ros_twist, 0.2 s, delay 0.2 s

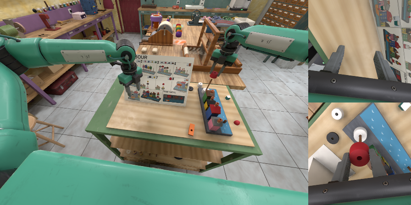R 715 -281 196, 1 1 -100, -50 -87 -1, 35. L 523 174 169, 0 0 -100, 87 -50 1, 57. Base. Camera 133 10 554, 64 9 -76, 14 -99 0

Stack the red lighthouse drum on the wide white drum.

right_twist: {linear: {x: 0.001, y: -0.002, z: -0.034}, angular: {x: 0.00, y: 0.00, z: 0.00}}
right_gripper: {position: 0.000}
left_twist: {linear: {x: 0.000, y: 0.000, z: 0.000}, angular: {x: 0.00, y: 0.00, z: 0.00}}
left_gripper: {position: 0.057}
cmd_vel: {linear: {x: 0.000, y: 0.000}, angular: {z: 0.00}}
